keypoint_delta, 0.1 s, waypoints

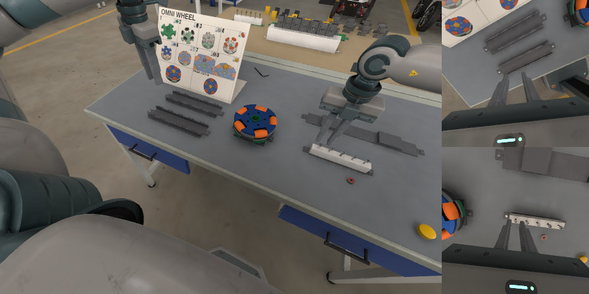R 330 445 369, 0 100 0, 89 0 -45, 22. L -218 341 545, 0 100 0, 71 0 -70, 35. Base. Camera 525, 0 80 60, 100 0 0

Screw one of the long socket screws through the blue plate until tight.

R501506500499499501499499500 L500501501500499499500499500 B500500500
